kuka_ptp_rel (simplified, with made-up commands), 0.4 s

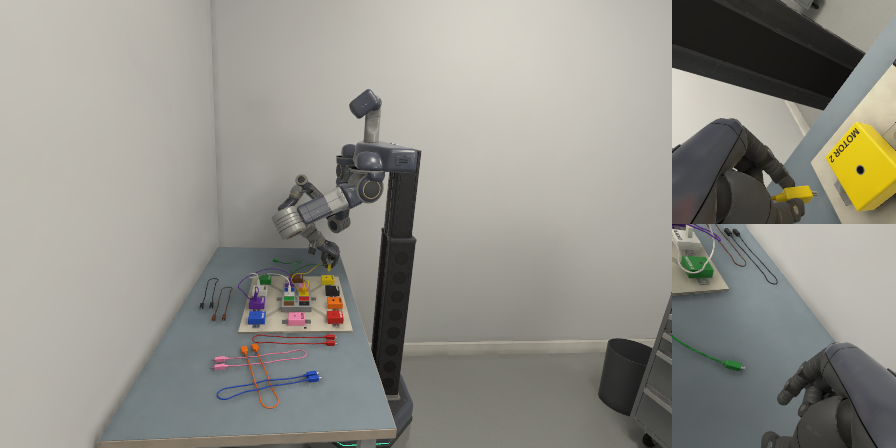R joints 75 25 -29 101 55 -112 -52, 361 -373 965, -8 12 -99, 82 57 0, 15, tips 15 26 125, 15 69 126, 6 43 74, -10 40 66, -21 39 59. L joints 14 66 -119 102 103 -50 -113, 167 -51 866, 0 -41 -91, 100 -3 1, 2, tips 16 -34 125, 16 -57 126, 7 -44 65, -10 -42 57, -22 -41 52. Torso joints 652. Base. Camera 323 1445 1485, -11 -96 -27, -99 10 5

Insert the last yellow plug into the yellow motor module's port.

R: PTP_REL {A1 0.05, A2 -0.01, A3 0.00, A4 -0.21, A5 -0.02, A6 0.08, A7 -0.19}
R: GRIP(14.7)
L: PTP_REL {A1 13.52, A2 4.84, A3 -2.40, A4 7.78, A5 2.11, A6 -5.33, A7 -18.58}
L: GRIP(0.0)
L: SET_thumb({thumb_x 1.3, thumb_y -5.5, thumb_z -2.2})
L: SET_index({index_x 0.5, index_y 4.9, index_z -2.8})
L: SET_middle({middle_x 0.0, middle_y -0.7, middle_z -1.8})
L: SET_ring({ring_x 0.2, ring_y -1.0, ring_z -1.0})
L: SET_little({little_x -0.2, little_y -1.0, little_z -0.6})
